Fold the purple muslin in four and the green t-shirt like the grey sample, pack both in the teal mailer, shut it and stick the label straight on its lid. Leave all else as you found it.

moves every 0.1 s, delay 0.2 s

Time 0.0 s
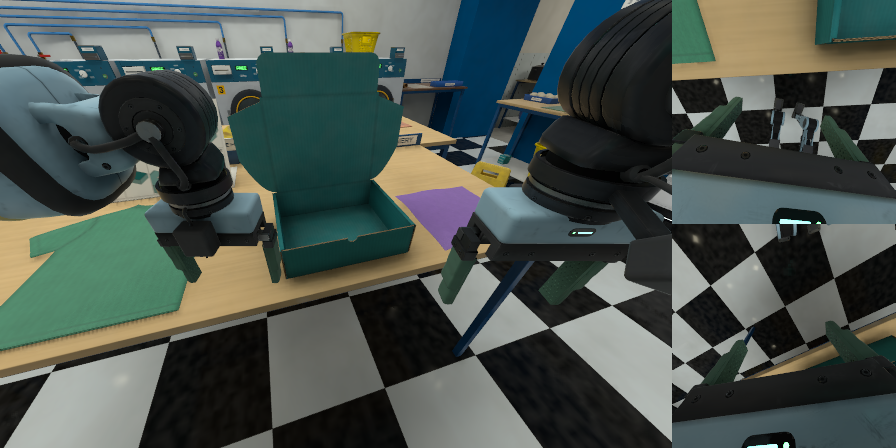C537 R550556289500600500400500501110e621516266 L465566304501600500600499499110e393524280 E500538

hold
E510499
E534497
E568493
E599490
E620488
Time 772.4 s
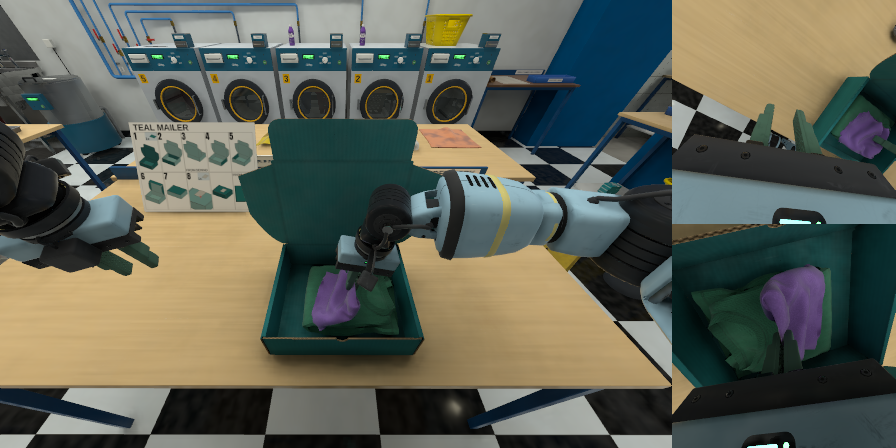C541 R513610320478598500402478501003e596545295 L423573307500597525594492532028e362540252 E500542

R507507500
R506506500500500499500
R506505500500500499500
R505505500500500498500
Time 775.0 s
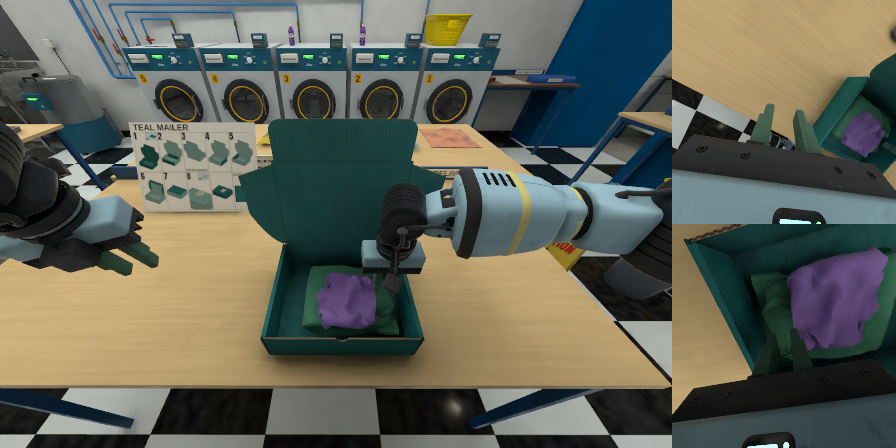C541 R530609320500600500400500501019e600540293 L423573307500597525594492532028e362540251 E500542

R505468506500500502500e506486495
R505476505500500502500
R503486504
R501496501
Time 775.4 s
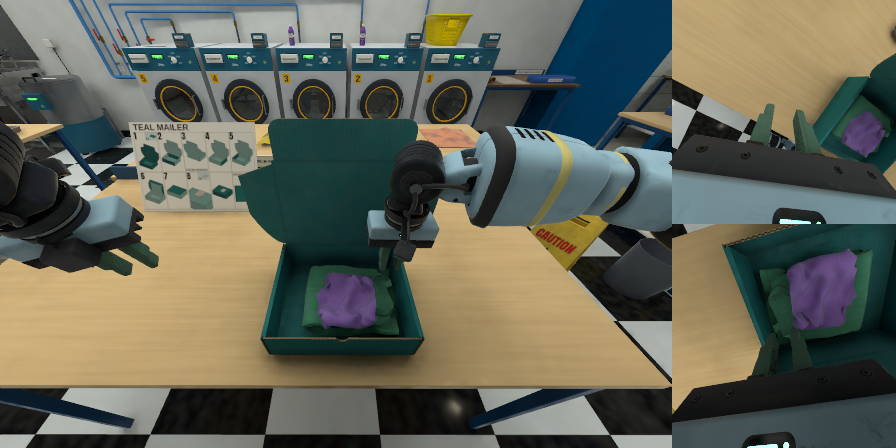C541 R531593322498600500400498501019e602532291 L423573307500597525594492532028e362540252 E500542

hold
hold
R504498499499502501500 L501498502499498499503
R508496498499504502503 L501497505499497497504
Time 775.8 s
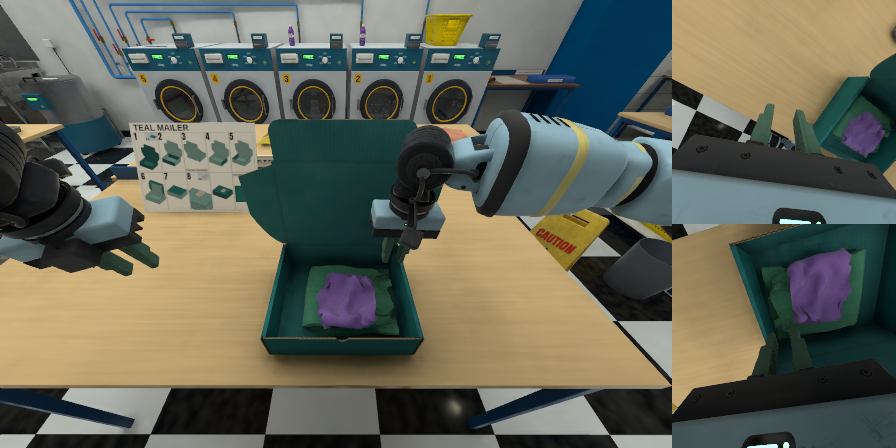C541 R532589323497600500400497501019e603531290 L423573307500597525594492532028e362540252 E500542

R510495498500505502500 L502496506498496497500
R510494497500505502500 L502496506498496497500
R511494497499506502500 L502496506498496497500
R512494498499506502500 L502496507498495496500
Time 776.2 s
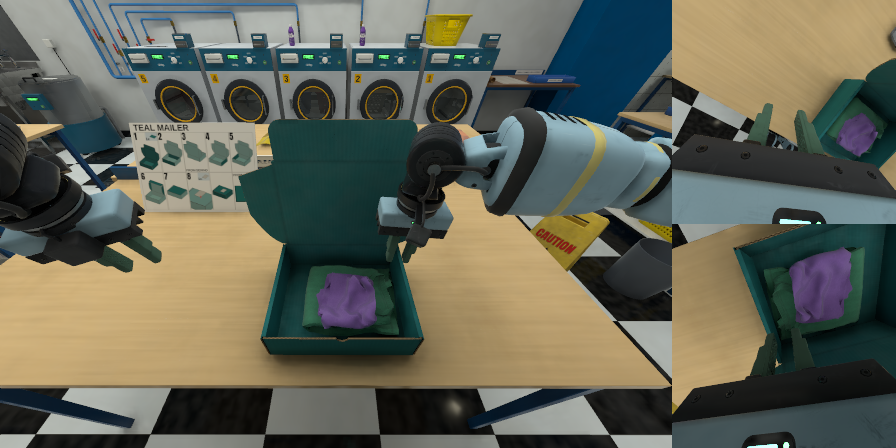C541 R535588322495600500400495506022e606531288 L423572309502597524593489536032e363540253 E500542

R512493498499506502500 L502495508497495496503
R513492498499507502504 L503495508497495496504
R514491499499508502500 L503494509497494495500
R515490499499509503505 L503494510497493495500
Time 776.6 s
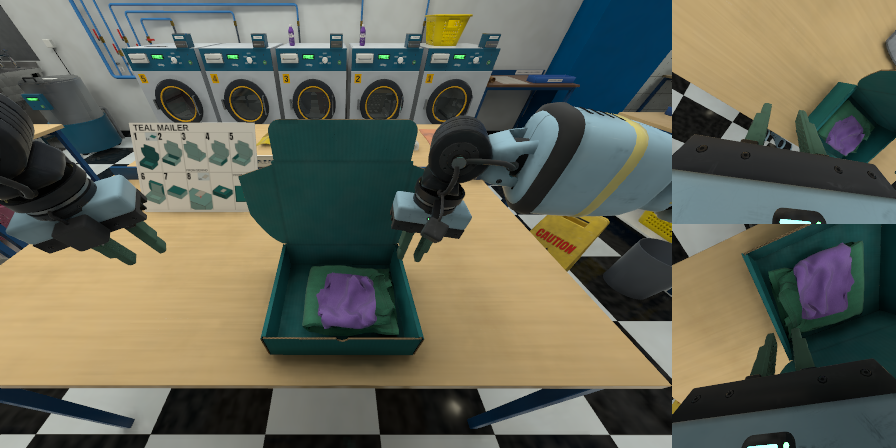C541 R540585321492600500401492515022e611531285 L424570312506598520589486543035e364540255 E500542

R516490499499509503500 L504494511497492494500
R517489499499510503503 L505493511497492494504
R517488500498511504500 L505493512496492494500
R518487500498512504503 L505493513496491493503
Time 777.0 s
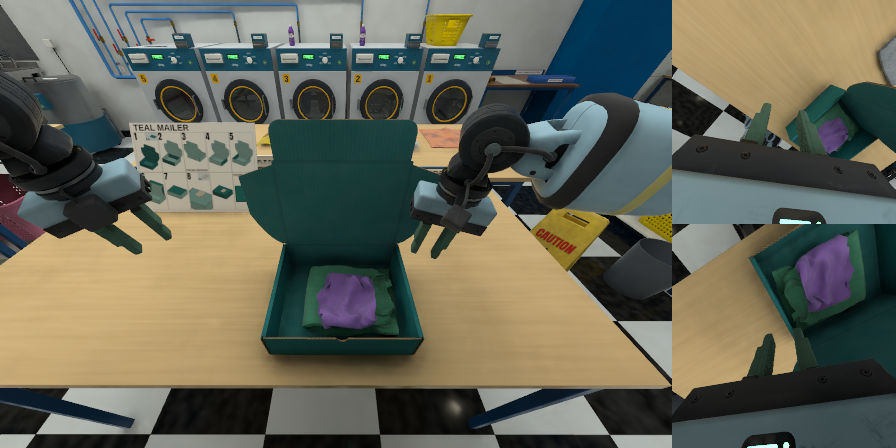C541 R546581320488599500405488528027e618530280 L426567316512598516583481553036e366539259 E500542

R519486501497513505500e515497485 L505493514496490493500
R519484502496514506504e514497485 L506493514495490492500
R521483504495514507500e513498485 L507493514495490492500e503499505
R522482506495515507504 L507493515495489492505e506498509
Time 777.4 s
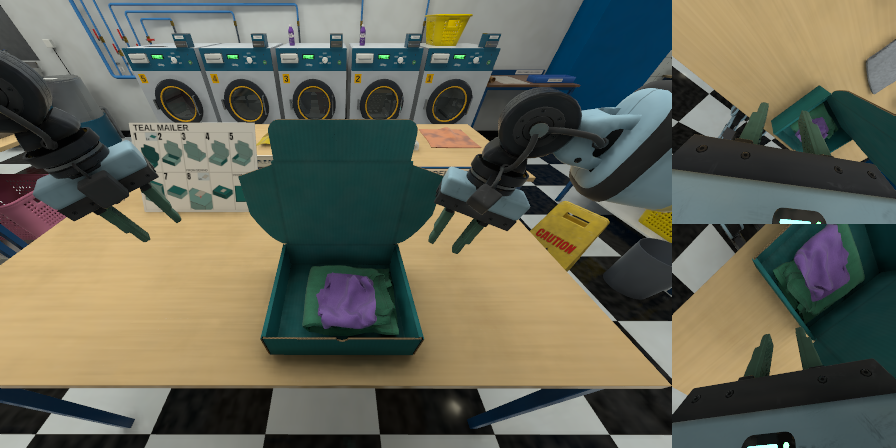C541 R554575320481598500412483544033e624530274 L428564322520597512573477565043e368539263 E500542

R522480508495516507500 L508493515495489492500e506500509
R522479510495516508504 L508493515495489492500
R520480512495515508500 L507493515495489492500
R518483513494515508504 L507495515494489492500
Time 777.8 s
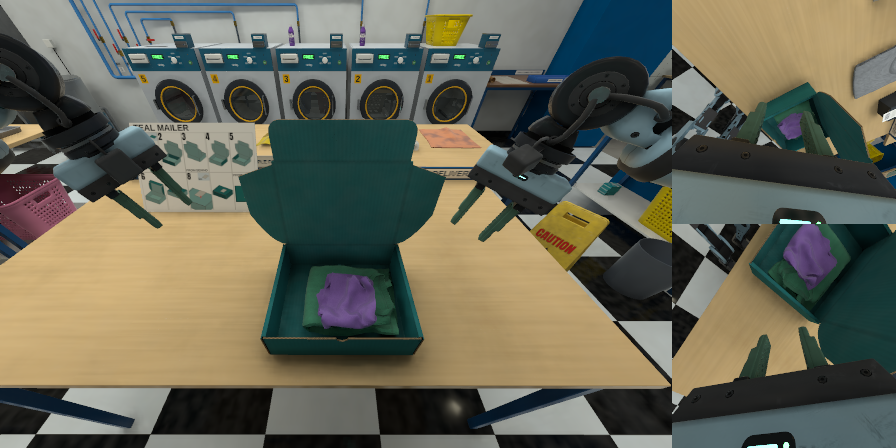C541 R564566323469595498429478567045e630530266 L432561329531595508556474578048e372538268 E500542

R513485514494516508500 L508495514494490492500
R509487514494515507500 L508495514494491493503
R505490514494514507500 L508495513493491493500
R501494514494513506500 L508496513493491493500
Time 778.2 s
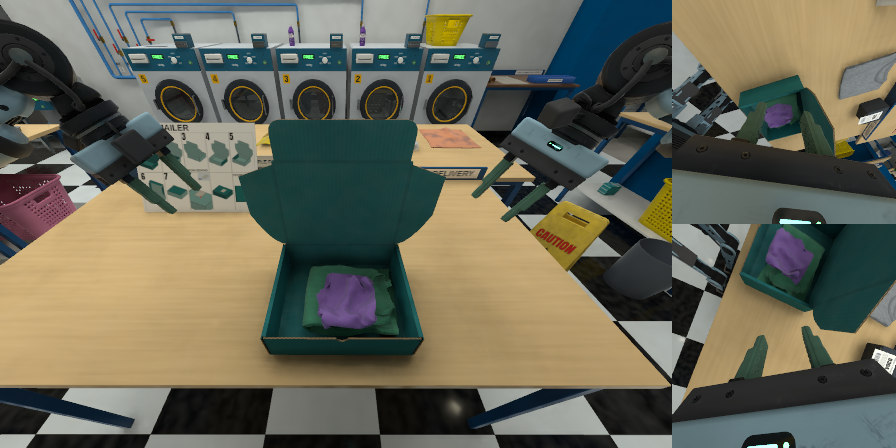C541 R571559328458591499447477581049e631530265 L434559334540591506542476587048e374538271 E500542

R499496513494512505500 L508496512494492494500
R498496513494511505500 L508496512494492494500
R498497513494510505500e494497506 L508497511494492495500
R497498514494509505500 L508497510494493495500
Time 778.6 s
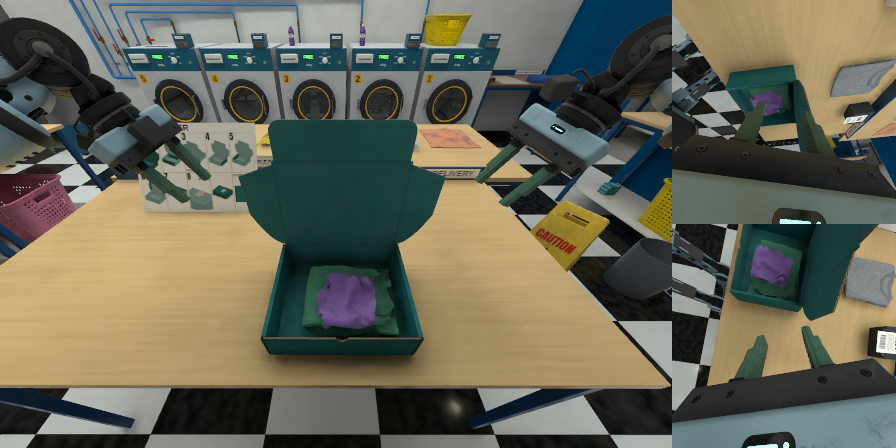C541 R572556334450587500466481592049e630530267 L438556340549587502528482594051e379538276 E500542

R497497513494508505500 L507497509495494495500
R496497513495508504500 L506497508496494495500
R496498512496507503500 L506499507496494496500
R495499511496506503500 L506498507496495497500
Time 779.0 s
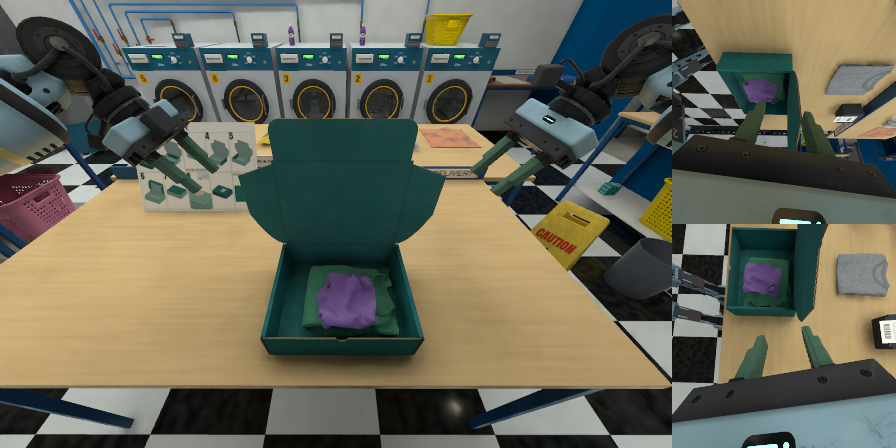C541 R571554339443582499481488597049e627529270 L441554344555583500517489598051e382538279 E500542

R495499511496506503500 L506498507496496497500
R496499511496506503500 L505499506496495497500
R495499510497505503500 L504500505497496497500
R494499509497505503500 L504499505498496497500
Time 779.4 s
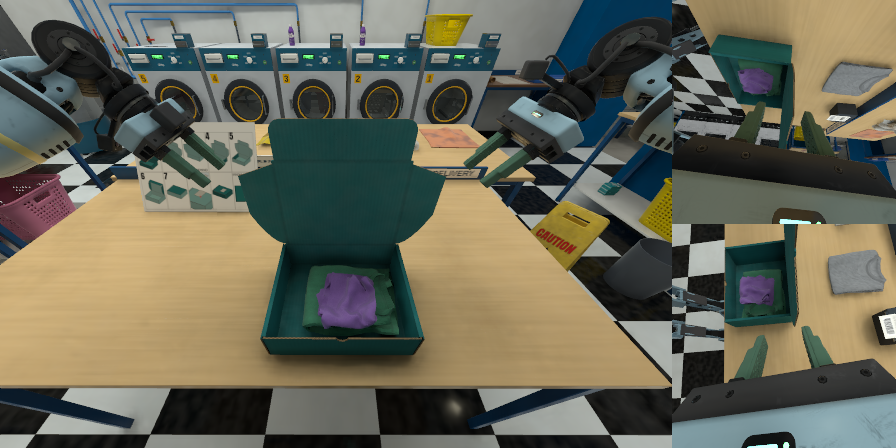C541 R569554344439580500491493599049e624529274 L444554347560580499509494599051e385538282 E500542

R495499508497505502500 L504499505498497497500
R495500507497504502500 L504499504497497498500
R497501505 L502499502498498499500
hold
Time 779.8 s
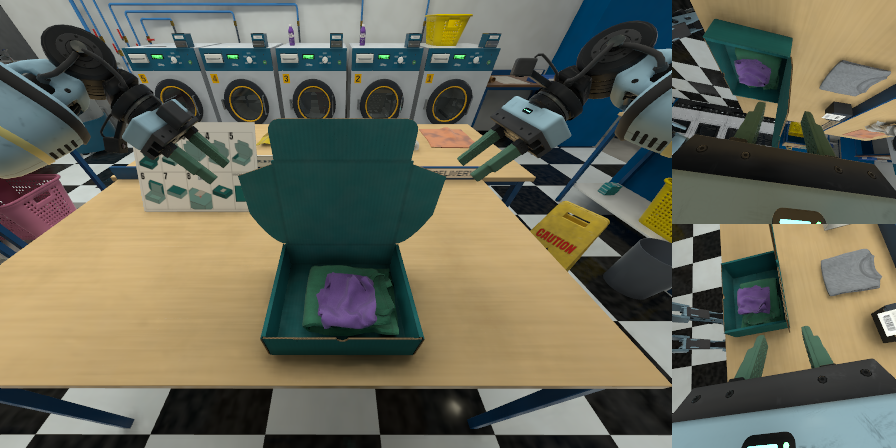C541 R567553348436577501499498600049e621529276 L446553349563577500503498600051e386539283 E500542

hold
L500500500
R499501500500500500495 L501501501500500500493
R495505501 L504506502
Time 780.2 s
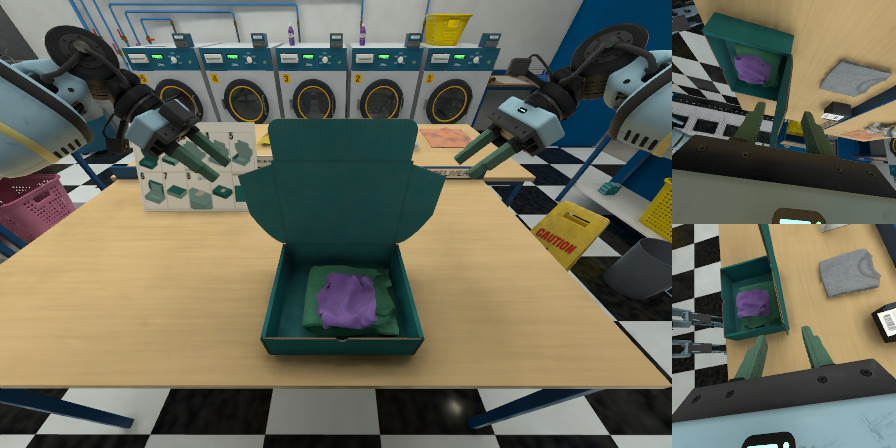C541 R566553350435576501501500600049e620529277 L446553350564577499501500600051e387539283 E500542

R490511501500501500489 L508512502500500499492
R485516500 L513518502
R483520500500500500492 L517521501501500500492
R482522500 L519522500e501506501
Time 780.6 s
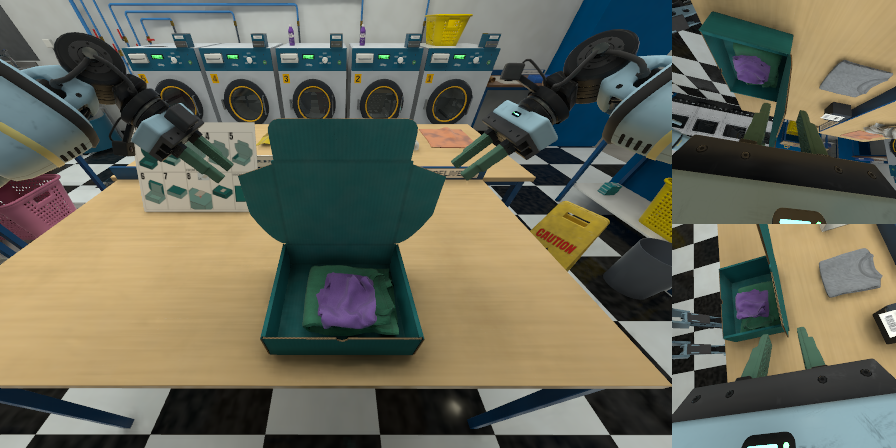C541 R563557350436576501501500600035e620531278 L449557351565576499501500600036e387541284 E500542

R482522500500500500492 L518522499500500500492
R483520500e497502503 L517520499
R485517500500500500494e497503503 L515517500500500500494
R488513500 L511514500
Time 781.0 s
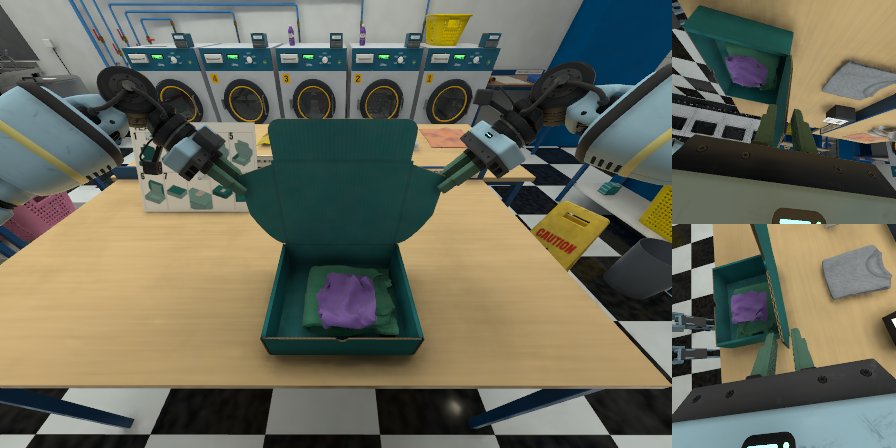C541 R556565350436577501501500600019e619534279 L456565351564577500501500600020e388543285 E500542

R492511499 L508511500
R496504500 L505504500
hold
hold
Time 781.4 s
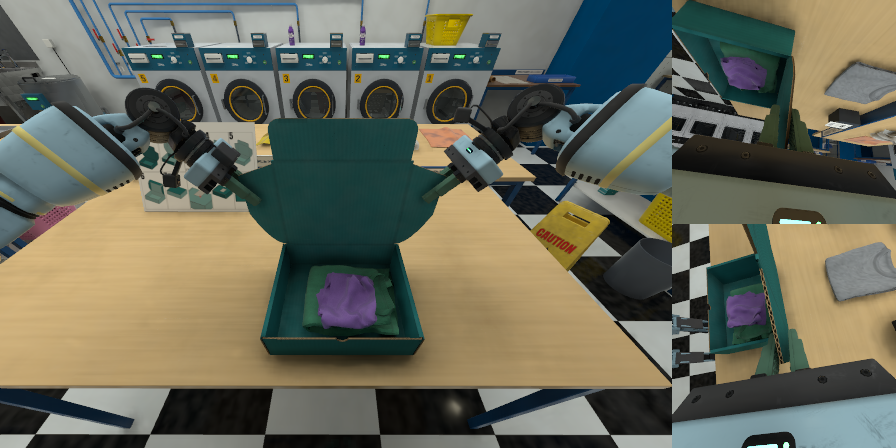C541 R551571350436577501501500600013e618535280 L461571351564577500501500600014e389546286 E500542

R500500500500500500495 L499500500500499500495
hold
L500500500500500500500
hold
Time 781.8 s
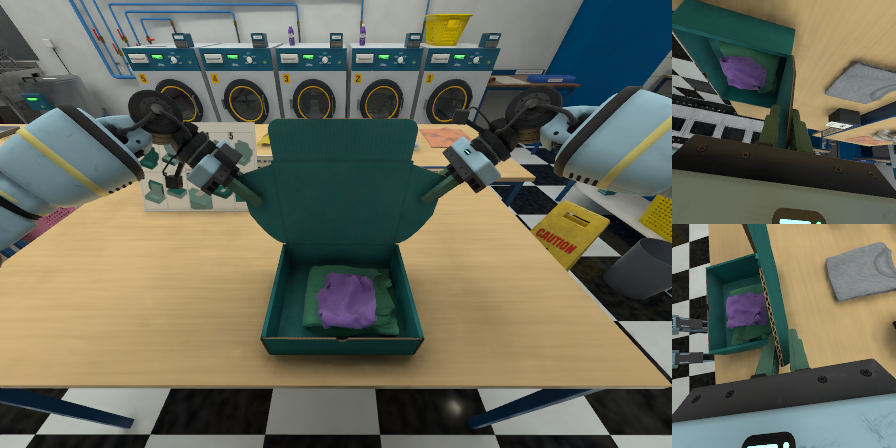C541 R551571350436577501501500600013e618535280 L461571351564577500501500600014e389546285 E500542

hold
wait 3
R500500499500504500500 L500500499500496500500
R499500498500508500500 L500500497499492500500
R499499496500511500500 L500500496500489500500
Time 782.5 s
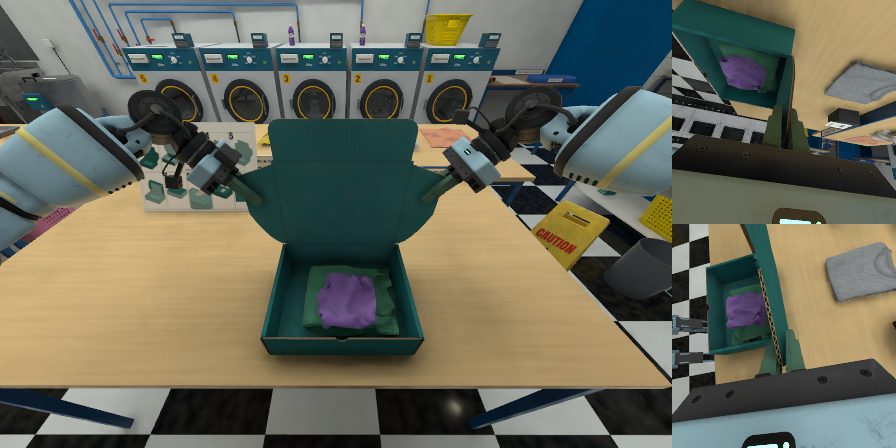C541 R551571350436577502503500600007e619535280 L461571350564577501498500600008e389546285 E500542

R500499495500513500500 L500499496500487500500
R500500495500515500500 L501499495500486500500
R499500495500516500500 L501499495500485500500
R498500495500516501500 L501500495500484500500
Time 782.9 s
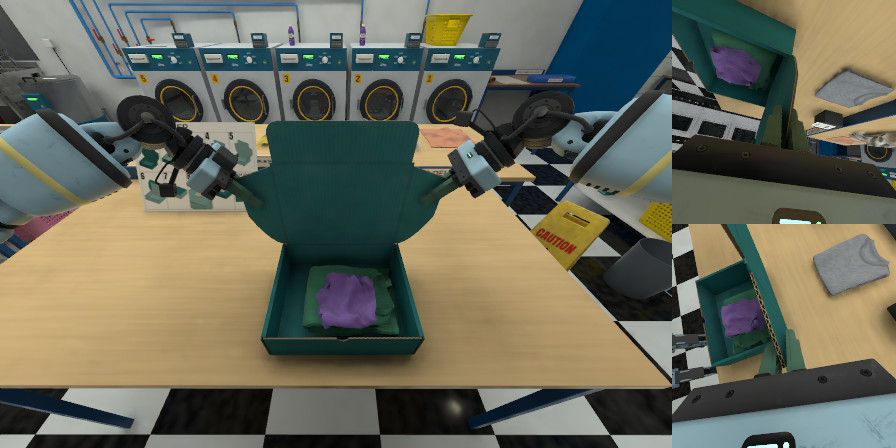C541 R550571348437577512519500598008e623535276 L461571349563577511483500598008e385546282 E500542

R498499495500516501500 L502500495500484500497
R497499495500515500500 L503500495500484500500
R498500496500513500500e505490493 L502500497501486500505
R498500498500508500500 L502500498501492500500
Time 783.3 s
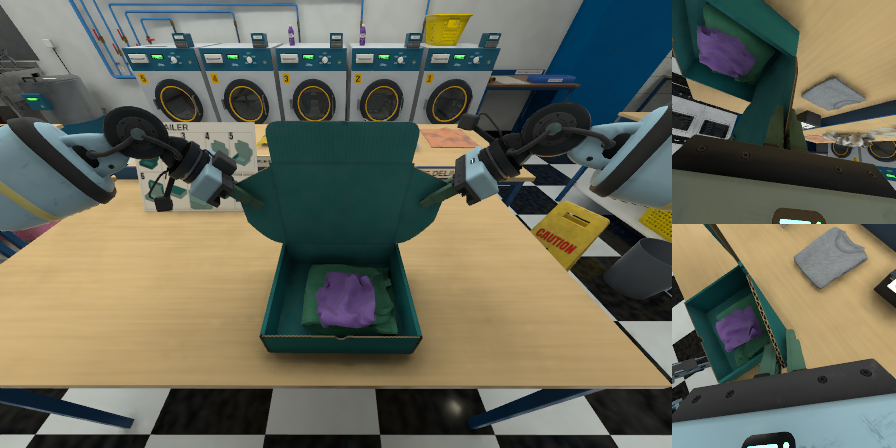C541 R550571346441576527542500591008e627533271 L462571347559577525460500592004e380545278 E500542

L501499499500497500500
R500501500500501500500 L500502500
L500500501500500500497
hold
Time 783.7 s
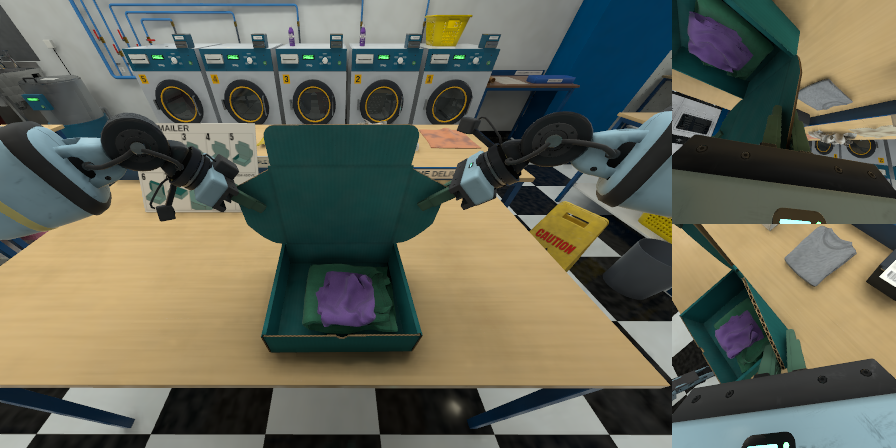C541 R549572345444577532550500587009e629531269 L463572346556576532451500587009e378544276 E500542

L499500500500499500504
hold
hold
L500500500500500500497
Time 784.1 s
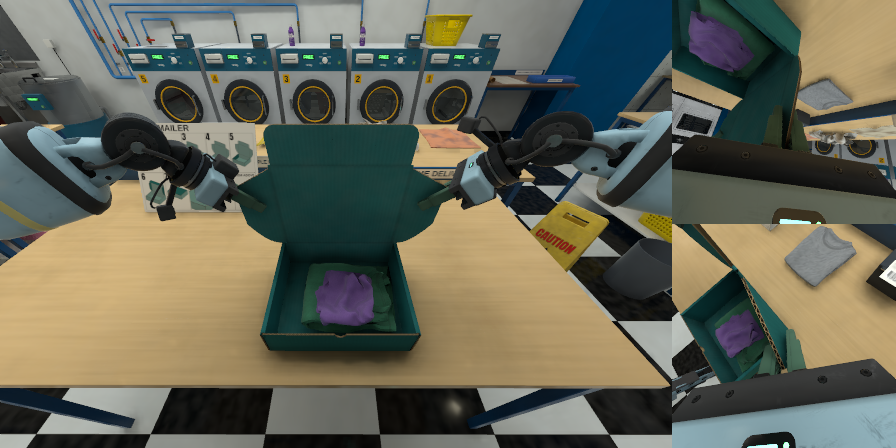C541 R549572345444576532550500586009e629531269 L463572346556576532451500587009e378545276 E500542

hold
L499500500500500500503
hold
L500500500
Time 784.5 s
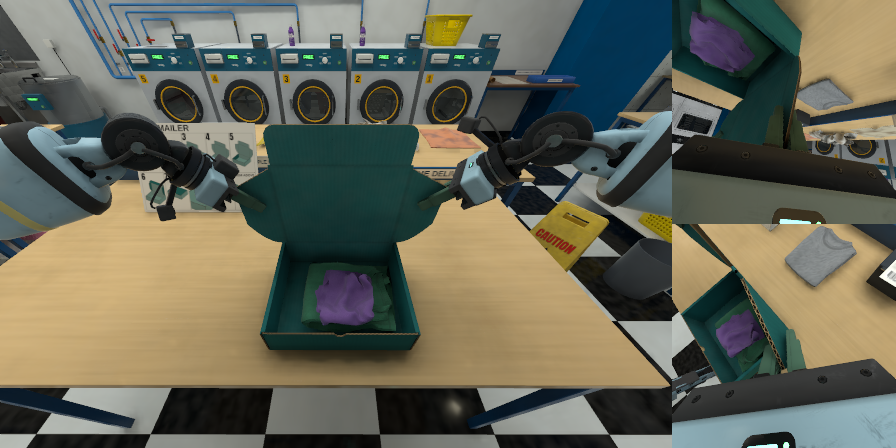C541 R549572345444576532550500586009e629531269 L463572346556576531451500587005e378545276 E500542

hold
hold
R500500498500506499500 L501500497500494501500
R499500495500511499500 L501500494500488501500
R498500494501514499500 L502499493501486500500
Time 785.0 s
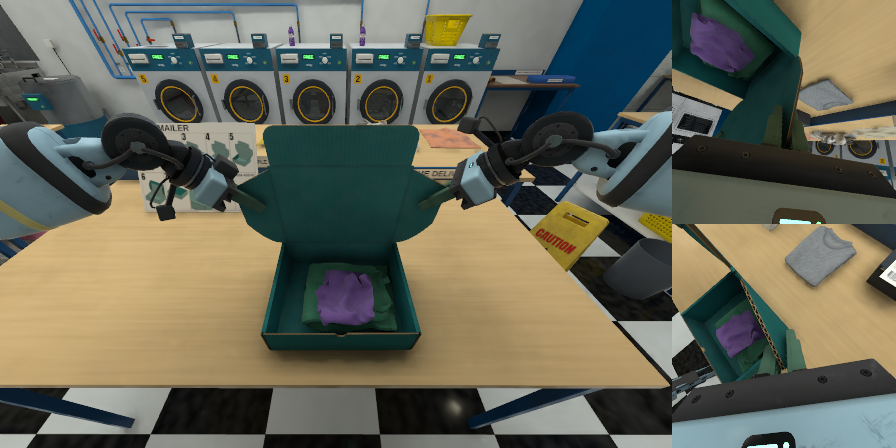C541 R549572345444577533551501586009e629531269 L463572346556577532450501587008e378545276 E500542

R497500495500516500500 L503499495501484500500
R496501496500518500500 L504499496500483501500
R496501496500519499500 L505500496500482501500
R495500495500519499500 L506500496500481500500e506491506
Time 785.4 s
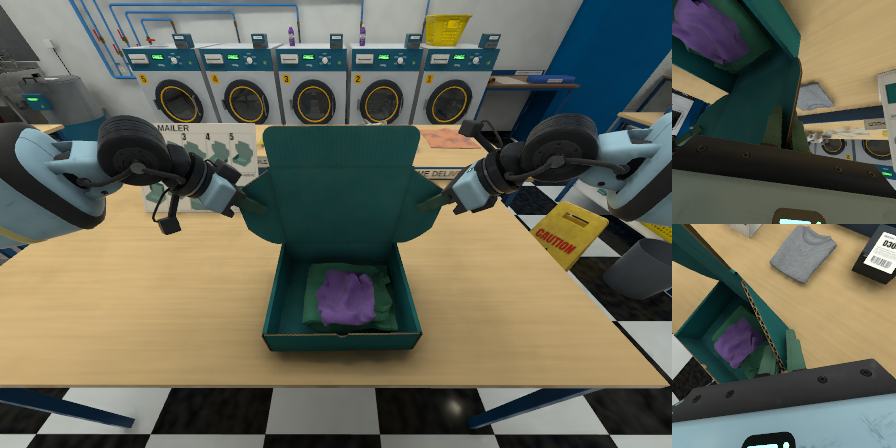C541 R548572343453577544569500573009e630528267 L463572344547577543433500574008e377543275 E500542

R494500495500518500500e490487506 L506499496500481500500
R494501496499517500500 L506499497500482500500
R494500497500516500500 L506499498501483500500
R495500498500515500500 L505500498501486500500
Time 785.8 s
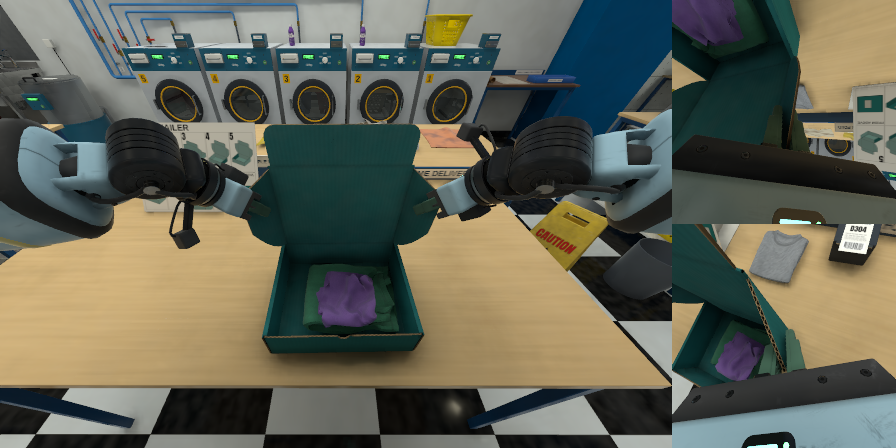C541 R546572341467577555586500551008e628523267 L465572342534577554415500553007e379540276 E500542

R495500498500512500500 L504499498500489501500
R497500499500507499500 L503499499500493501500
hold
hold
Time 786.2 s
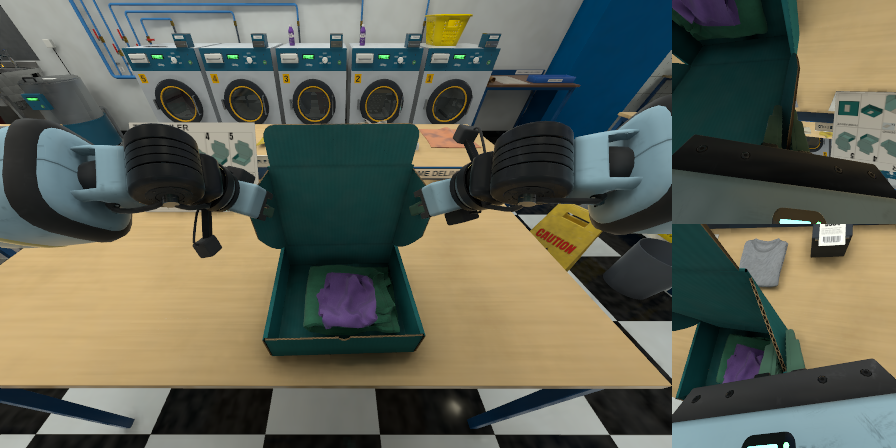C541 R545572340478577561594500534007e624520271 L467572341523577560407500536007e383538280 E500542

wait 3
R500500500 L500500500500500500500
R499500500500502500500 L501500499500498500500
R497501498500507501500 L504500498500494500500
R495501497500511501500 L507501497500489500500
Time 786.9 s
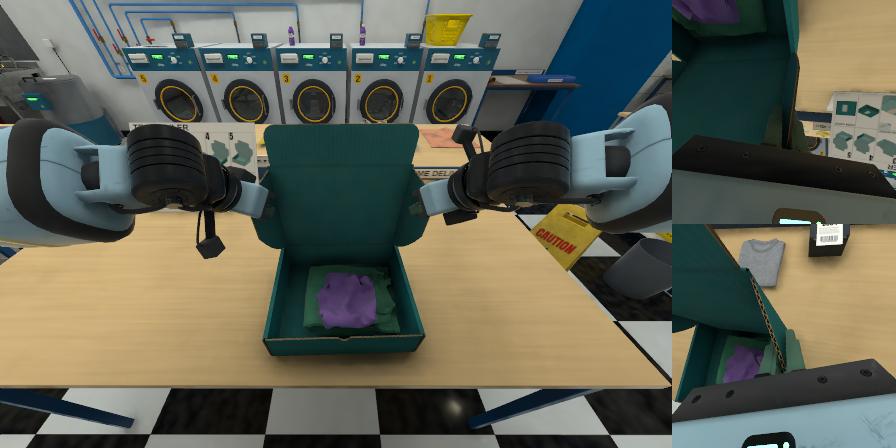C541 R545572340479577561594499533007e623520271 L467572341522576561406500534007e384538281 E500542

R494501498500514500500 L507501497500486500500
R494501499500516500500 L507500498500484501500
R493500500500518500500 L506500499500482501500
R493500500500518500500e475489515 L507500500500482500500
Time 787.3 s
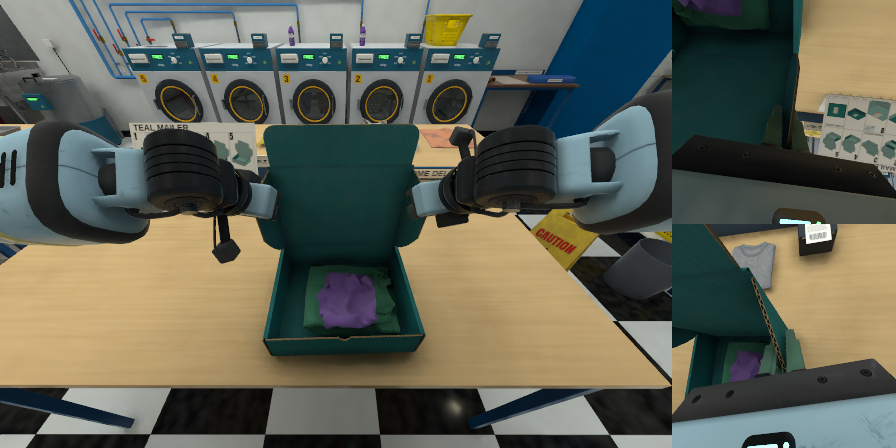C541 R543572340490577563599500516007e617518276 L469572340512576563402501518007e390537286 E500542

R494500500500518500500e474489514 L507500500500482500500
R495500500500517500500 L506500500500483501500
R495500501500515500500 L506500500500485501500
R495500501500514499500 L506500501500486500500e520493509
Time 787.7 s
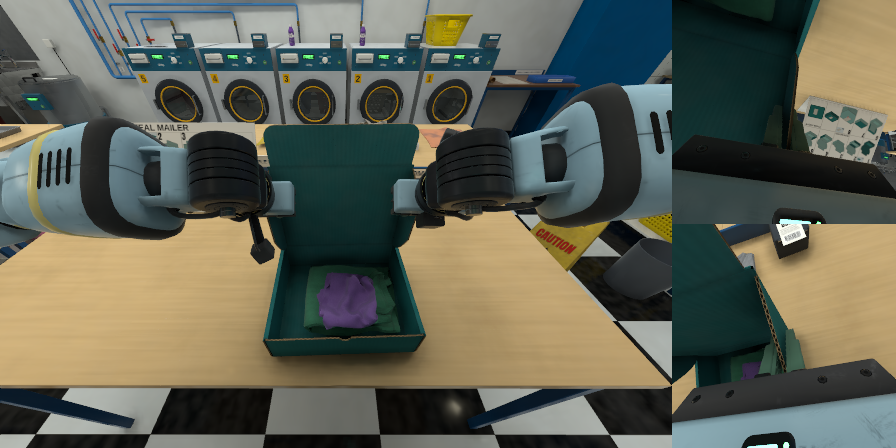C541 R540572340504577564600500493007e609515281 L471572340497576564400501494007e398536291 E500542

R495500501500512499500 L505500501500488500500e517494507
R496500501500509500500 L504500500500491500500
R498500500500505500500
hold
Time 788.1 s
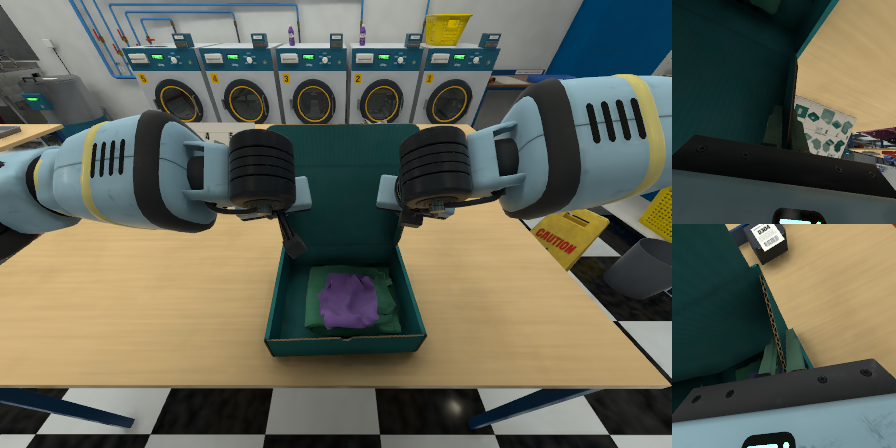C541 R538572340518577562596500473007e601513286 L473572340483576562404501474007e407534295 E500542

R500500500
hold
hold
R500500500500500500540 L501500500500500501540
R500500500500500500540 L501500500500500501540
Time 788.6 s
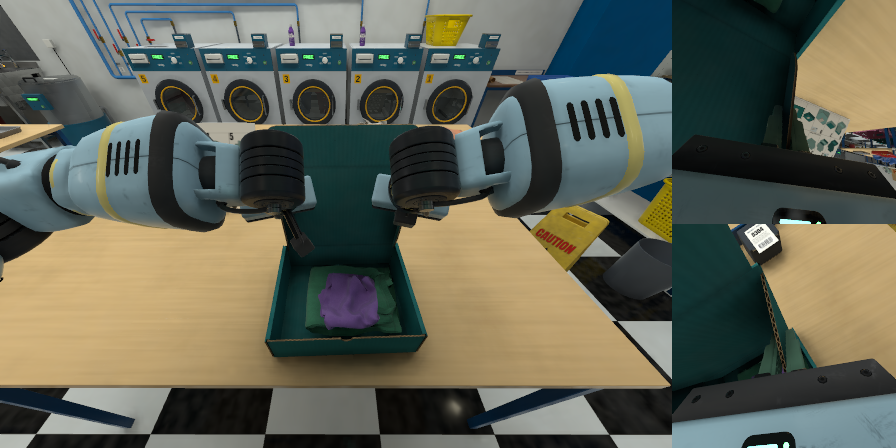C541 R538572340520577561595500469007e599513287 L474572340481576562405501470007e408534295 E500542

R500500500500500500533 L500500500499500501540
hold
L500500500500500500500
hold
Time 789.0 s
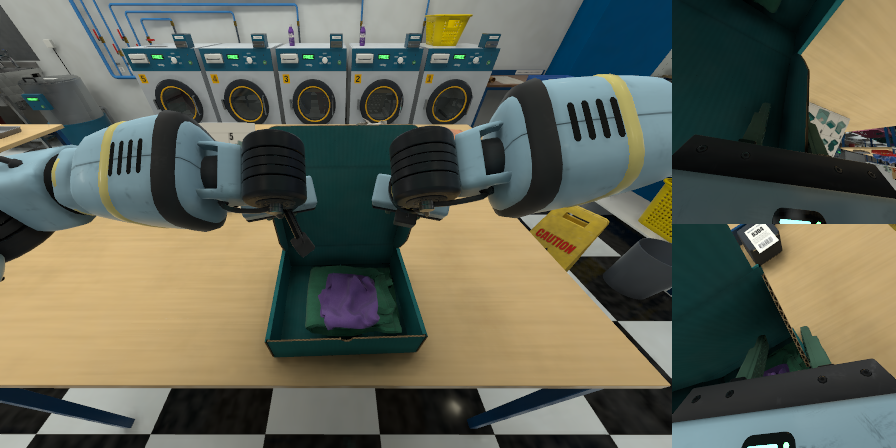C541 R538572340520577561595500469050e599513286 L474572340480577561405500470046e409534296 E500542

hold
hold
R498494493500495500494 L504495490500501500494e500492499
R497490486500489500488 L508490481500504500488e500481497
R496491488500488500500 L509491484500506500500e499484497
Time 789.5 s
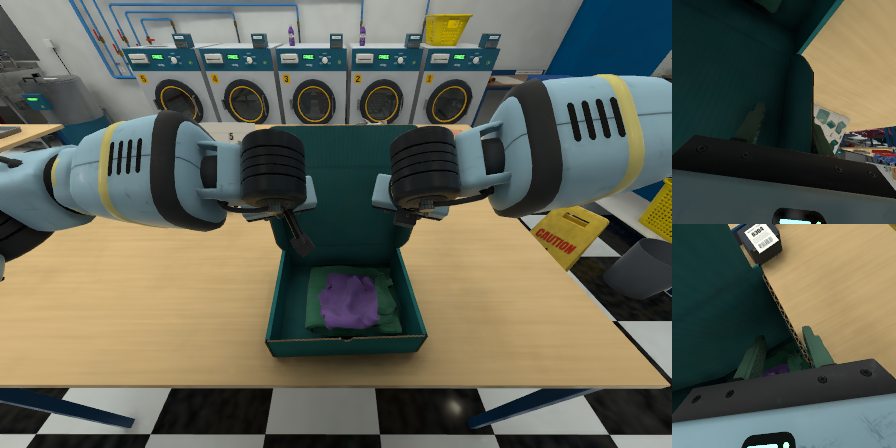C541 R538572339518577561596500472050e600513286 L474572339481577561404500471044e409533295 E500542

R495497493500490499495 L507497492500508500496
R494500498500492500500 L505500498500508500500
R494500500500493500500 L504500500500507500500
R494500500500494500500 L506499500500506500497
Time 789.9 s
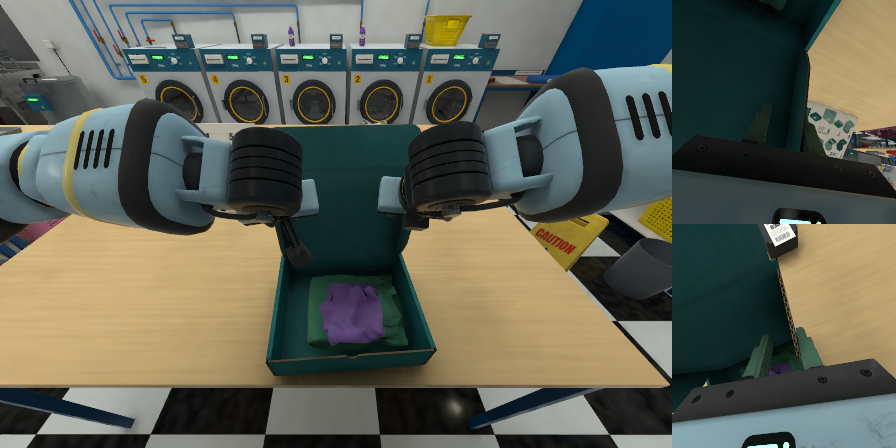C541 R536569336510577564599500485034e603512284 L477569334487576563402500480035e408529295 E500542

R495500500500495500497 L507499500500505500496
R494500500500495501500 L507500501500505500500
R494500501500495501500 L507500502500505500500
R494500502500496500500 L506500502500505500500
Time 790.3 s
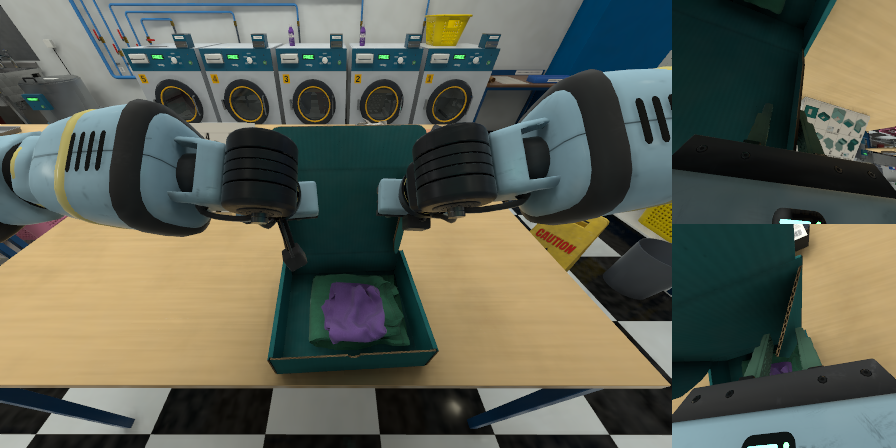C541 R534569336505577564600499493032e605513283 L479569334492576564401500487032e407530294 E500542

R495500502500497500500 L506500501500504499500
R495500501 L504500501
L503499501
hold
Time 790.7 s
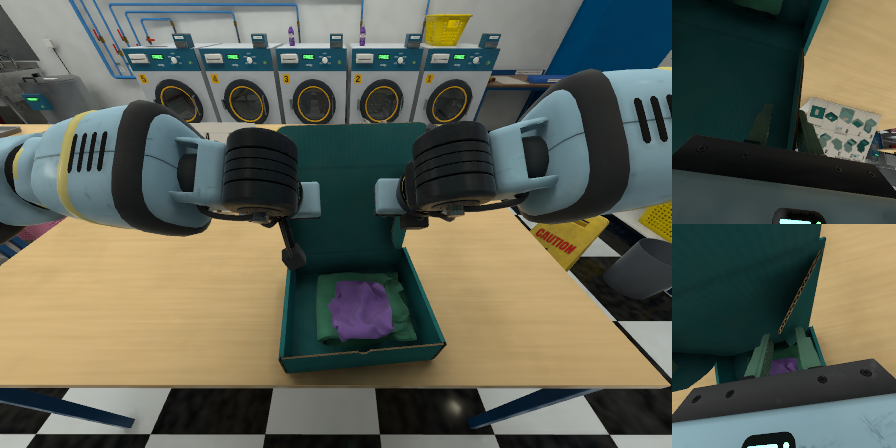C541 R532569336502576564600499498032e605513283 L481569335495576564400500493031e407530294 E500542

hold
hold
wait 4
R502501499500499501506 L499501499499499500492
R505502498500499501514 L497502497499499500482
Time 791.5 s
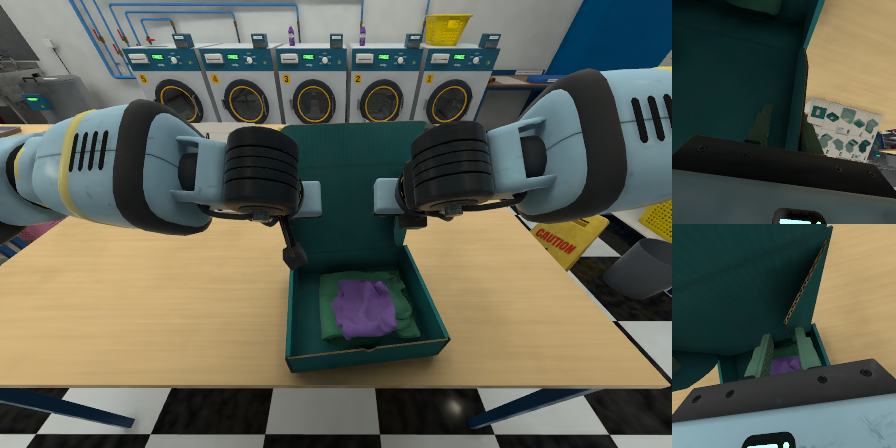C541 R532569336501576564600500499032e604513284 L481569335496576564400500493031e407530294 E500542

R508502498500501500500 L496502496500499500500
R509501498500504500506 L496503496500500500492
R510501498500506500500e502497497 L495503497
R510501499500506500503e501496497 L496502499
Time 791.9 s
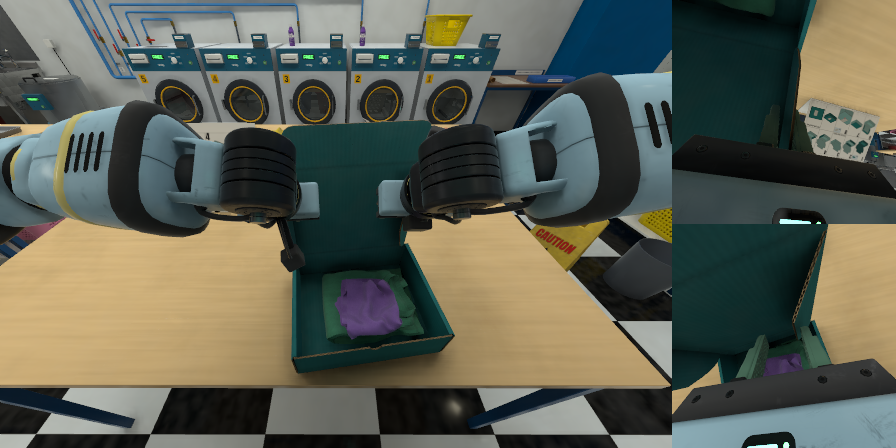C541 R534570336501576564600500499046e606514283 L480570334495577564400500492014e406530294 E500542

R510501501500507500500 L497500500
R510501503500507500500
R509502503499506500500
R508501503499505500500
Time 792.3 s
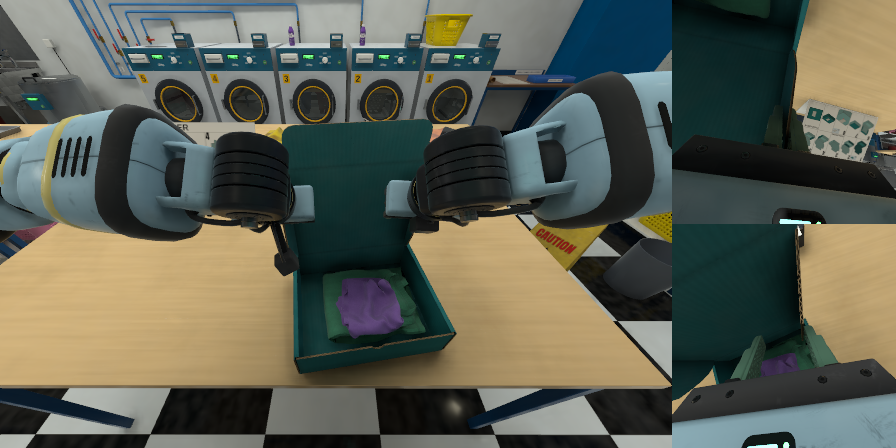C541 R539570335508576564599500488055e607512281 L478570333495577564400500492006e404531293 E500542

R505500502
hold
hold
hold
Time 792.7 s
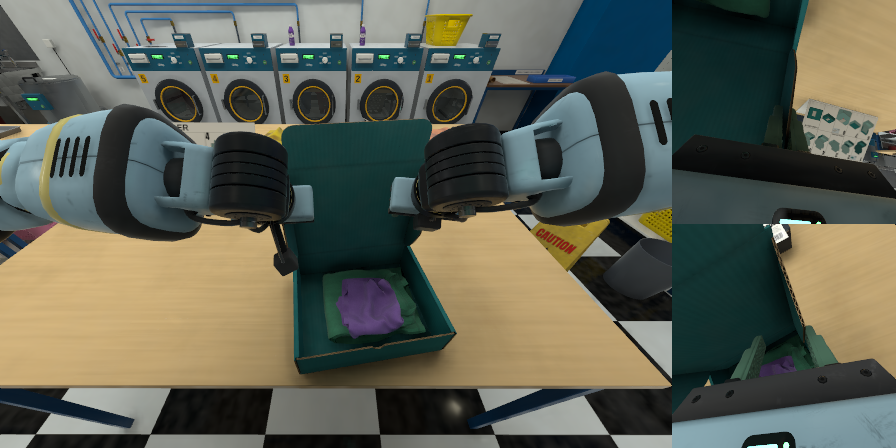C541 R541570336511577563598500482055e607513281 L478570333495577564400500492006e404531293 E500542

R502500500501498500500
R505500501501496500495
R508501507501495500500 L500500500500500500497
R508502512500494500495
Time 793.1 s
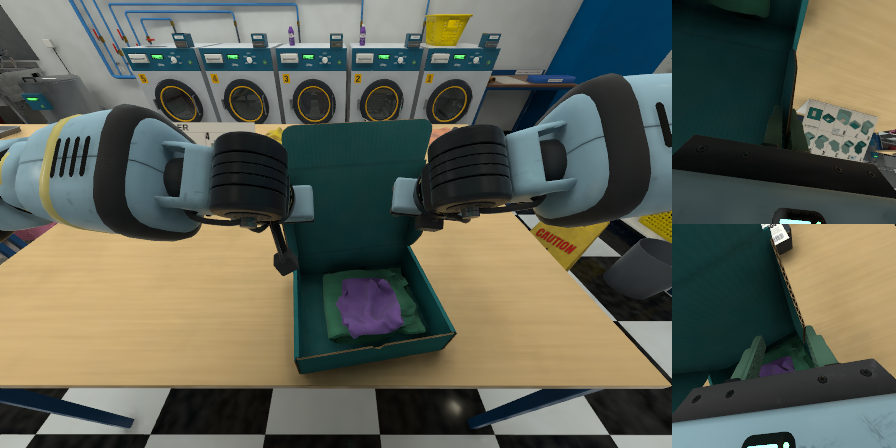C541 R542570336510577564599500484055e608513281 L478570333495577564400500493006e405531293 E500542

R508502514500494500500
R508501513500495500495 L500500500500499500505
R507501508
R506500503500499500495
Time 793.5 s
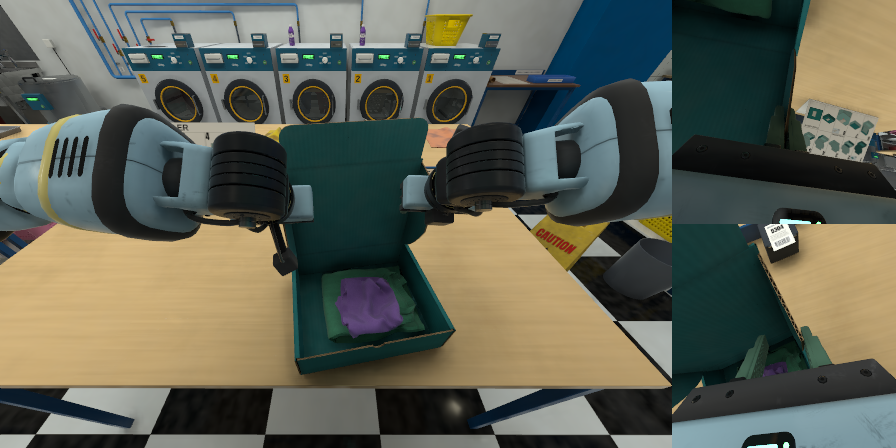C541 R546571341505576564600500492042e613516279 L478570333496577564400500492003e404531293 E500542

R504500501
R502500501500500500495
hold
R500500500500500500495
